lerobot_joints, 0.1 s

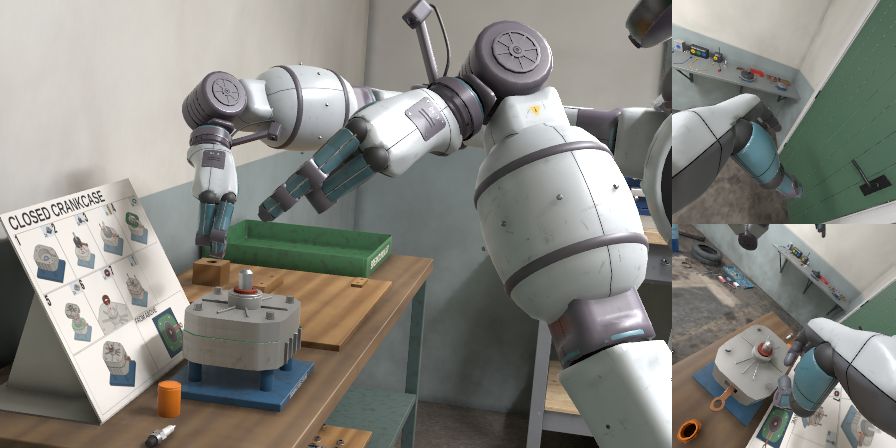R joints 118 24 -89 73 123 -72 -62, 789 41 1041, 0 1 -100, -27 96 1, 10, tips 24 37 133, 26 79 135, 9 55 93. L joints 36 56 33 139 25 -115 108, 532 589 1232, 79 5 -61, 9 -100 4, 68, tips 21 2 153, 21 -118 155, 9 -54 93. Torso joints 441. Base. Camera 272 1553 1380, 21 -96 -17, -97 -23 7
{"right_j1.pos": 118.0, "right_j2.pos": 24.1, "right_j3.pos": -89.2, "right_j4.pos": 72.8, "right_j5.pos": 123.0, "right_j6.pos": -71.9, "right_j7.pos": -61.8, "right_grip.pos": 8, "right_thumb_x.pos": 24.2, "right_thumb_y.pos": 37.0, "right_thumb_z.pos": 132.8, "right_index_x.pos": 26.3, "right_index_y.pos": 79.1, "right_index_z.pos": 135.4, "right_middle_x.pos": 8.9, "right_middle_y.pos": 54.8, "right_middle_z.pos": 93.1, "left_j1.pos": 36.3, "left_j2.pos": 55.8, "left_j3.pos": 33.2, "left_j4.pos": 138.7, "left_j5.pos": 24.9, "left_j6.pos": -115.1, "left_j7.pos": 108.4, "left_grip.pos": 57, "left_thumb_x.pos": 21.2, "left_thumb_y.pos": 2.5, "left_thumb_z.pos": 153.4, "left_index_x.pos": 21.1, "left_index_y.pos": -118.2, "left_index_z.pos": 154.5, "left_middle_x.pos": 8.8, "left_middle_y.pos": -53.9, "left_middle_z.pos": 92.9, "t1.pos": 440.7, "forward.pos": 0.0, "left.pos": 0.0, "turn_left.pos": 0.0}

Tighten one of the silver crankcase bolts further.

{"right_j1.pos": 116.9, "right_j2.pos": 23.2, "right_j3.pos": -88.7, "right_j4.pos": 70.8, "right_j5.pos": 123.1, "right_j6.pos": -74.8, "right_j7.pos": -66.2, "right_grip.pos": 8, "right_thumb_x.pos": 24.1, "right_thumb_y.pos": 37.0, "right_thumb_z.pos": 132.8, "right_index_x.pos": 26.3, "right_index_y.pos": 79.3, "right_index_z.pos": 135.5, "right_middle_x.pos": 8.9, "right_middle_y.pos": 54.8, "right_middle_z.pos": 93.3, "left_j1.pos": 36.3, "left_j2.pos": 55.8, "left_j3.pos": 33.2, "left_j4.pos": 138.7, "left_j5.pos": 24.9, "left_j6.pos": -115.1, "left_j7.pos": 108.4, "left_grip.pos": 57, "left_thumb_x.pos": 21.2, "left_thumb_y.pos": 1.5, "left_thumb_z.pos": 153.4, "left_index_x.pos": 21.2, "left_index_y.pos": -117.8, "left_index_z.pos": 154.2, "left_middle_x.pos": 8.8, "left_middle_y.pos": -53.9, "left_middle_z.pos": 93.0, "t1.pos": 440.7, "forward.pos": 0.0, "left.pos": 0.1, "turn_left.pos": 0.0}
